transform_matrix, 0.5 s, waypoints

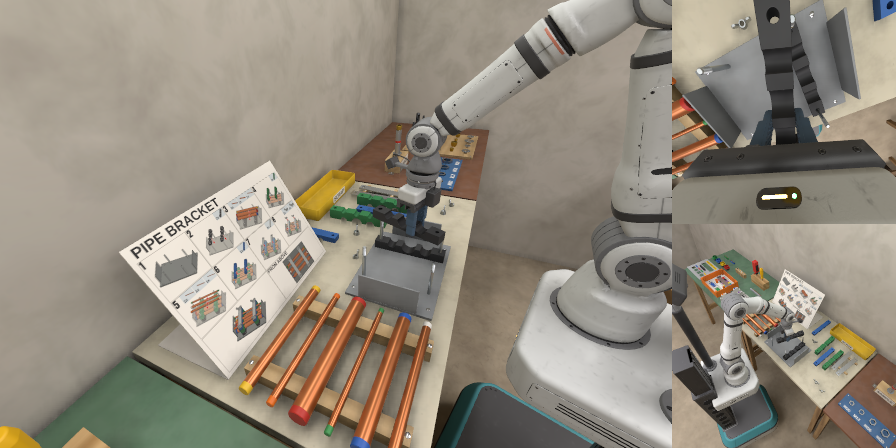R 449 59 134, 1 -1 -100, -9 -100 1, 30. Base. Camera 185 661 558, 55 -63 -54, -77 -64 -4
matrix: 0.996 -0.090 0.006 0.449 -0.090 -0.996 -0.009 0.059 0.007 0.008 -1.000 0.134; gripper: 0.030
base: 0.000 0.000 0.000

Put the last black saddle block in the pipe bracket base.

matrix: 0.975 0.220 0.004 0.425 0.220 -0.975 -0.001 0.134 0.003 0.002 -1.000 0.129; gripper: 0.001
